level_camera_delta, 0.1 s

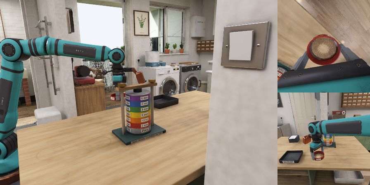R -118 257 1001, 0 100 0, 3 0 100, 99. Base. Camera 342, -1 23 97, 100 2 0

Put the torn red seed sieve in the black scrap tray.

R500500500500500500490 B497536476
